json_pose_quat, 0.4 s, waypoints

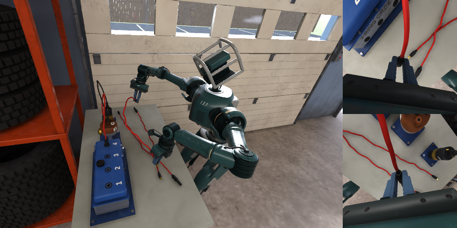R 444 -266 242, 26 10 -96, 82 -55 17, 12. L 425 224 165, 24 -14 -96, -85 -50 -15, 14. Base. Camera 603 813 839, -31 -78 -54, -95 31 8
{"right": {"position": [0.444, -0.266, 0.242], "rotation": [0.019, 0.870, 0.472, 0.141], "gripper": 0.012}, "left": {"position": [0.425, 0.224, 0.165], "rotation": [0.003, -0.854, 0.501, -0.141], "gripper": 0.014}, "base": [0.000, 0.000, 0.000]}

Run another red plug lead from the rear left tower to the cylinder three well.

{"right": {"position": [0.473, -0.119, 0.248], "rotation": [-0.066, 0.873, 0.364, 0.317], "gripper": 0.000}, "left": {"position": [0.439, 0.243, 0.241], "rotation": [-0.091, -0.855, 0.405, -0.312], "gripper": 0.000}}
